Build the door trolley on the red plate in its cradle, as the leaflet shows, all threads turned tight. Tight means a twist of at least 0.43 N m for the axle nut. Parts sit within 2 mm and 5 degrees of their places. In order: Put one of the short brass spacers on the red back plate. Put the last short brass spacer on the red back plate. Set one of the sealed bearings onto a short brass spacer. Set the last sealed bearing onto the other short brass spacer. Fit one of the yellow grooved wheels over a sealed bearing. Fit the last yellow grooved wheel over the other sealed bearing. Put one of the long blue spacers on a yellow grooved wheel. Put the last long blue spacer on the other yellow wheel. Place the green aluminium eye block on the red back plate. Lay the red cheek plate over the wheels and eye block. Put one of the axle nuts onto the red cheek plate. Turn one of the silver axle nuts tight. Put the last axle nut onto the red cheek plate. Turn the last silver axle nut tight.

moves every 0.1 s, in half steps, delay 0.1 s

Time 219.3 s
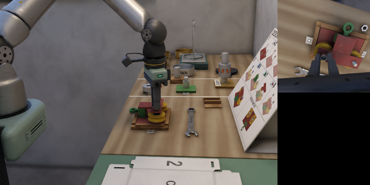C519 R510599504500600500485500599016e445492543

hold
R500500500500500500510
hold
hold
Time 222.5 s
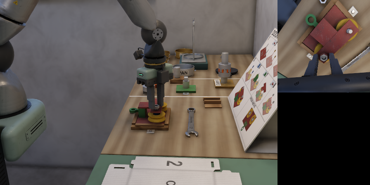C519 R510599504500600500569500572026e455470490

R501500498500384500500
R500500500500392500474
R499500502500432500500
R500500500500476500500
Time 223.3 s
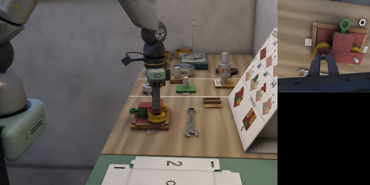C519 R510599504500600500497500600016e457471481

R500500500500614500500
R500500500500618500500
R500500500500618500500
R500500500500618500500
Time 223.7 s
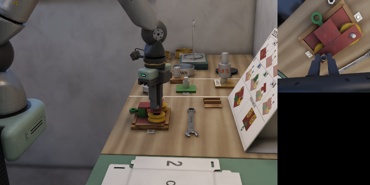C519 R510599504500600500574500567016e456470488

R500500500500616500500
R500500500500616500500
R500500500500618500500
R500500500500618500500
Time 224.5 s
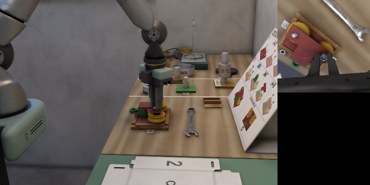C519 R510599504500600500549500413016e452471505

R500500500498616499500
R500500500500618500500
R500500500500618500500
R500500500500618500500
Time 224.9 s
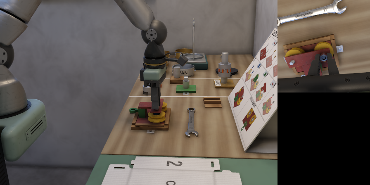C519 R510599504500600500463500407016e450474515

R500500500500618500500
R500500500500616500500
R500500500498616499500
R500500500498618499500
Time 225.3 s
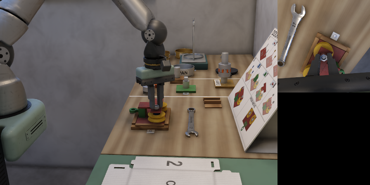C519 R510599504500600500404500471016e448478525

R500500500500618500500
R500500500500618500500
R500500500500618500500
R500500500500618500500
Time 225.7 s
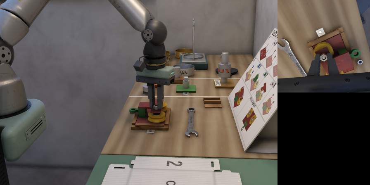C519 R510599504500600500418500557016e447484534

R500500500500616500500e491540545
R500500500500608500500
R500500500500568500500
R500500500500524500500
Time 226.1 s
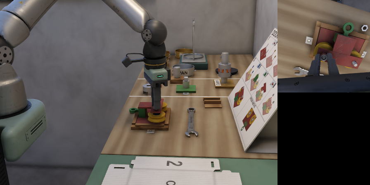C519 R510600504500600500485500599016e445492543

hold
hold
R500500500500500500510
hold
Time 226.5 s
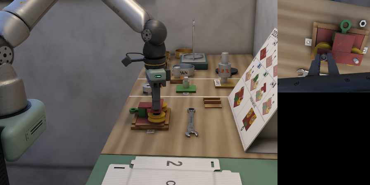C519 R510600504500600500490500599017e445493544

hold
hold
R498500499500492500500
R498500499500450500500
R500500500500406500500
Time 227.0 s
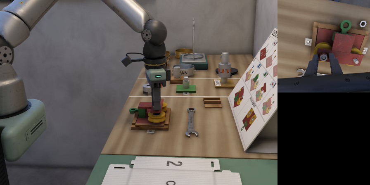C519 R510600504500600500488500599026e445493544

R502500501500386500500
R500500500500382500500
R500500500500382500500
R500500500500382500500
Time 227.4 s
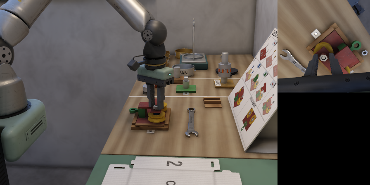C519 R510600504500600500420500561026e446486536

R500500500500382500500
R500500500500382500500e508476462
R500498500500382500500
R500498500500384500500
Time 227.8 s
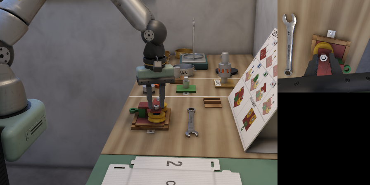C519 R510600504500600500403500475026e448479527

R501500498500384500500
R500500500500382500500
R500500500500382500500
R500500500500384500500
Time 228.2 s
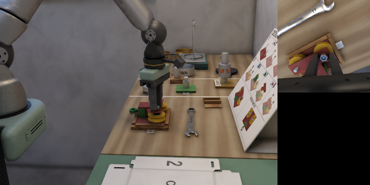C519 R510600504500600500459500409026e450474517

R500500500500382500500
R500500500499382502500
R500500500499384502500
R500500500500384500500
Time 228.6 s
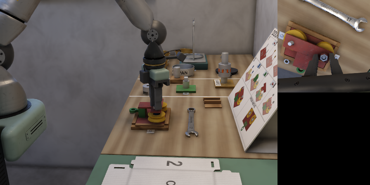C519 R510600504500600500546500411026e452472507

R500500500500382500500
R500500500500382500500
R500500500500382500500
R500500500500382500500
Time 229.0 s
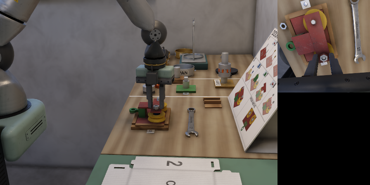C519 R510600504500600500598500480026e454470498

R500500500500384500500
R500500500500384500500e508500466
R498500499499382502500
R500500500499382502500
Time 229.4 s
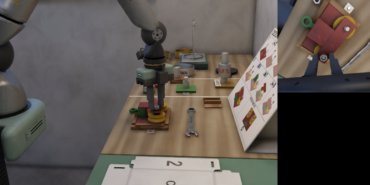C519 R510600504500600500577500564026e456470490

R501500498502384501500
R500500500502392501474
R500500500500432500500
hold
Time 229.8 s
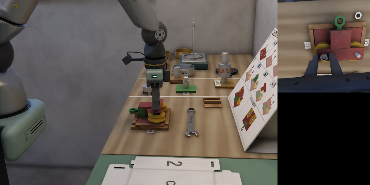C519 R510600504500600500500500600018e458471482

hold
R500500500500508500500
R500500500500550500500
R500500500500594500500
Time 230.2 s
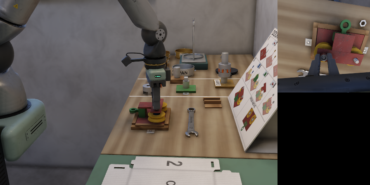C519 R510600504500600500492500600016e458471481

R500500500500614500500
R500500500500618500500
R500500500500618500500
R500500500500618500500
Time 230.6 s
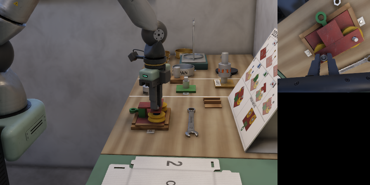C519 R510600504500600500566500575016e456470488

R500500500500618500500
R500500500498618499500e489502548
R500500500498616499500
R500500500500616500500
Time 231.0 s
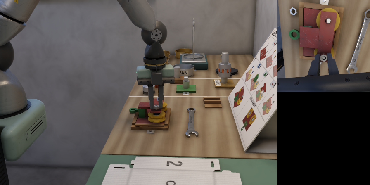C519 R510600504500600500600500495016e454470497

R500500500500616500500
R500500500500618500500
R500500500500618500500
R500500500500618500500
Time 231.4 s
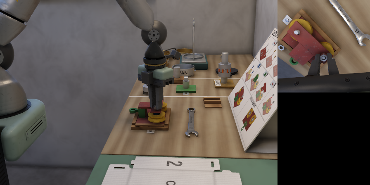C519 R510600504500600500559500419016e452471506

R500500500500616500500
R500500500500616500500
R500500500500618500500
R500500500500618500500e489520553
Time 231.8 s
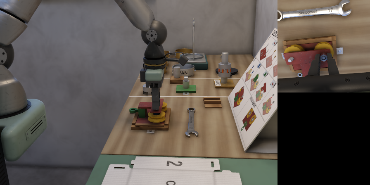C519 R510600504500600500474500403016e451474515

R500500500500616500500
R500500500500618500500
R500500500500618500500
R500500500500618500500
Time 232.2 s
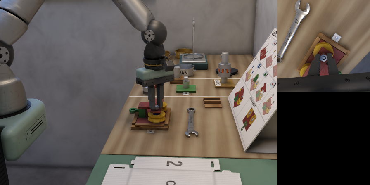C519 R510600504500600500408500461016e449478526

R500500500500618500500
R500500500499618502500
R500500500499616502500
R500500500498616499500
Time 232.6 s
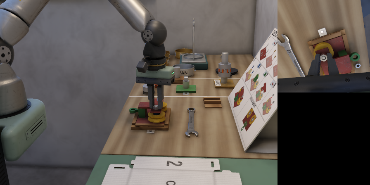C519 R510600504500600500412500548016e447485535

R500500500498618499500
R500500500500610500500
R500500500500568500500
hold
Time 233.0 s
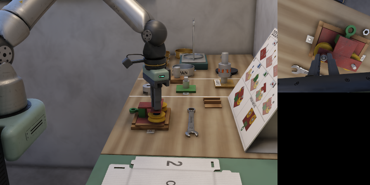C519 R510600504500600500479500598016e445492543

hold
R500500500500500500500
R500500500500500500510
Re497506505
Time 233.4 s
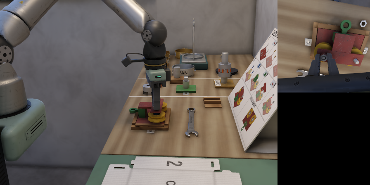C519 R510600504500600500490500599016e445493544

hold
hold
R500500500500492500500
R500500500500450500500
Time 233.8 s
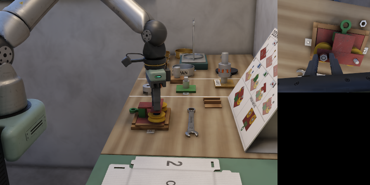C519 R510600504500600500490500599026e445494545

R500500500500406500500
R498500499500386500500
R500500500500382500500
R500500500500382500500
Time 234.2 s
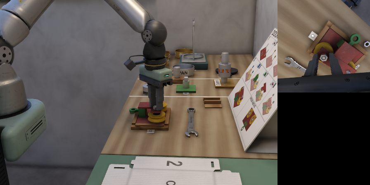C519 R510600504500600500436500577026e446488539

R500500500500382500500
R500498500500382500500
R501498498500384500500
R500500500500384500500e508478462
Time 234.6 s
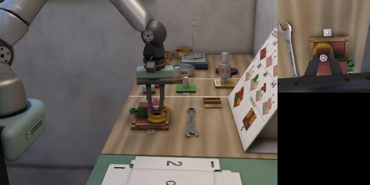C519 R510600504500600500400500497026e448481529

R500500500500382500500
R500500500500382500500
R501500498500382500500
R500500500499382502500
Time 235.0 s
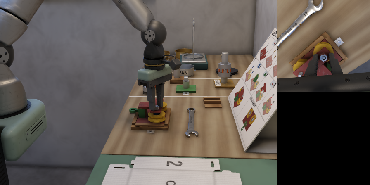C519 R510600504500600500440500420026e450476520

R500500500499384502500
R500500500500384500500
R500500500500382500500
R500500500500382500500
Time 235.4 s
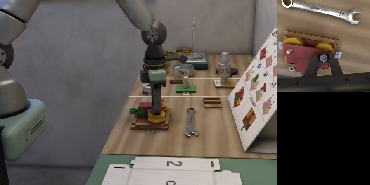C519 R510600504500600500524500403026e452473510

R500498500500384500500
R500500500500384500500
R500500500500382500500
R500500500499382502500
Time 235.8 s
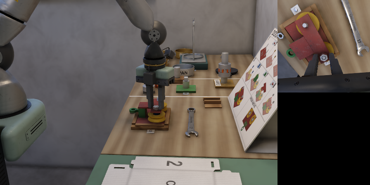C519 R510600504500600500591500458026e453471501

R500500500499382502500
R500500500500384500500
R500500500502384501500e506500465
R500500500502382501500
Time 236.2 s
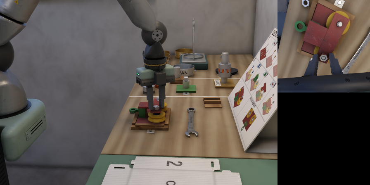C519 R510600504500600499589500545026e455470492

R500500500500382500500
R498500499500384500500
R500500500500392500474
R500500500500432500500
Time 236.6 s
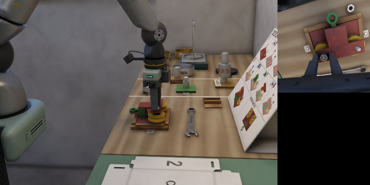C519 R510600504500600500520500598026e457471484

R500500500500476500500
hold
R500500500500508500500
R500500500500550500500
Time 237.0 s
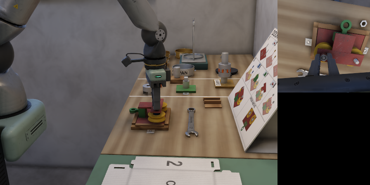C519 R510600504500600500489500599016e458471481

R500500500500594500500
R500500500500612500500
R500500500500616500500
R500500500500616500500
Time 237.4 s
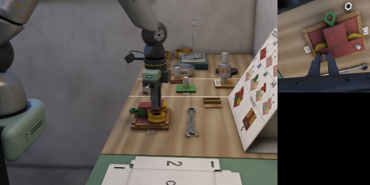C519 R510600504500600500546500589016e457471487

R500500500500616500500
R500500500500616500500
R500500500500614500500
R500500500498614499500
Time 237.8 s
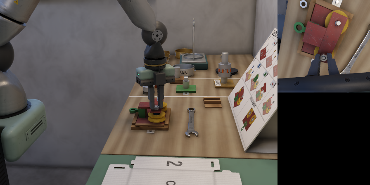C519 R510600504500600500598500520016e455470495

R500500500498616499500
R500500500500616500500
R500500500500616500500
R500500500500616500500
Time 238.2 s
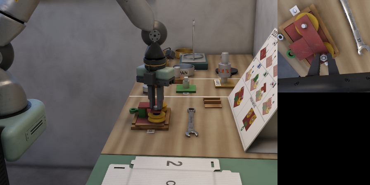C519 R510600504500600500578500437016e453471503

R500500500500616500500
R500500500500614500500
R500500500500614500500
R500500500500616500500
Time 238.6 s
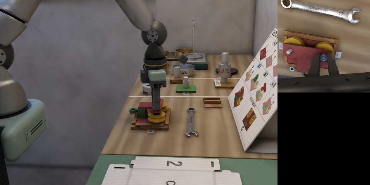C519 R510600504500600500501500400016e451473511

R500500500498616499500
R500500500498616499500
R500500500500614500500
R500500500500614500500
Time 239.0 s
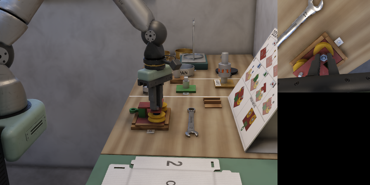C519 R510600504500600500423500436016e449477521

R500500500500616500500
R500500500500616500500
R500500500500616500500
R500500500500616500500e490536551
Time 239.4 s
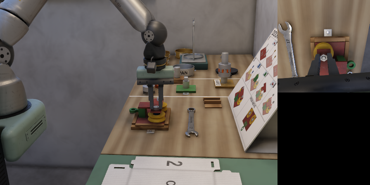C519 R510600504500600500402500518016e448482530

R500500500500616500500
R500500500498614499500
R500500500499608502500
R500500500500568500500
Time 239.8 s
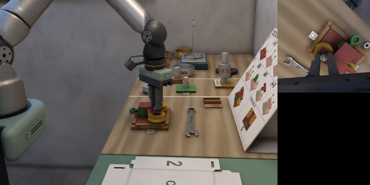C519 R510600504500600500451500587016e446489541

hold
R497500501500506500500
hold
hold
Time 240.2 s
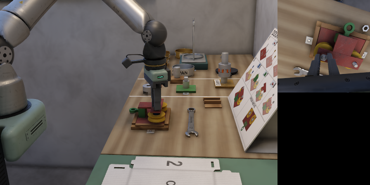C519 R510600504500600500478500598017e445492543

R497500501500502500510
hold
hold
hold
hold
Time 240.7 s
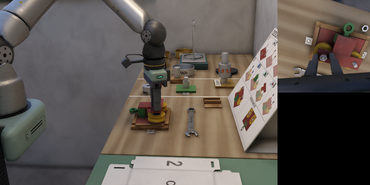C519 R510600504500600500479500598027e445492543

R500492500
R499482502499496502500
R493470510500478500500
R487464518500454500497
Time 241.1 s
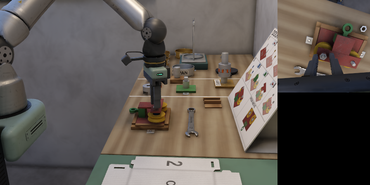C519 R510598505500600500476500597027e444491543

R479476528500430500500
R475494537500412500500
R472502537500404500500
R470504537499404502500
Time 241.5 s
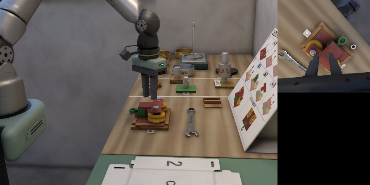C519 R505594511500600500428500569024e438482539

R472504537499404502500
R472504537500404500500
R470502537500404500500
R472502537500406500500
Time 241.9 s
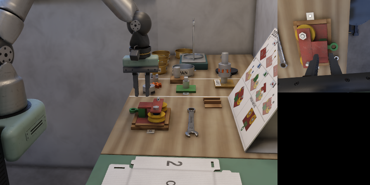C519 R499594520500600500400500502024e434476534

R472506537502406501500
R474508534502404501500e496484482
R478510531500404500500e500490487
R479518528500410500500
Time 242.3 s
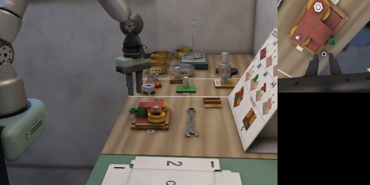C519 R493596527500600500424500435024e431471529

R482536522499438502500
R486552520499468502500
R491550513500488500500
R496534503
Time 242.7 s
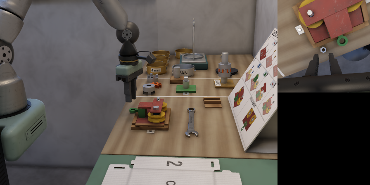C519 R489604532500600499456499410024e435472529

R498516499
R500506500
hold
hold
